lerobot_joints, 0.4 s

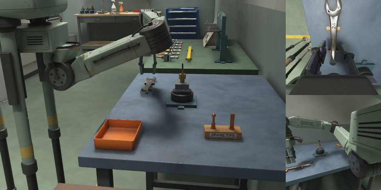R joints 11 110 -77 109 113 -95 19, 523 327 947, 0 -1 -100, 99 -12 0, 44. Torso joints 602. Base. Camera 564 -1074 1292, -5 95 -32, 100 4 -2
{"j1.pos": 10.8, "j2.pos": 109.8, "j3.pos": -77.5, "j4.pos": 109.0, "j5.pos": 113.1, "j6.pos": -95.0, "j7.pos": 18.6, "grip.pos": 36, "t1.pos": 602.2, "forward.pos": 0.0, "left.pos": 0.0, "turn_left.pos": 0.0}

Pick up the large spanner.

{"j1.pos": 10.9, "j2.pos": 109.0, "j3.pos": -78.1, "j4.pos": 109.7, "j5.pos": 111.9, "j6.pos": -94.1, "j7.pos": 18.6, "grip.pos": 36, "t1.pos": 602.2, "forward.pos": -0.1, "left.pos": -0.1, "turn_left.pos": 0.0}
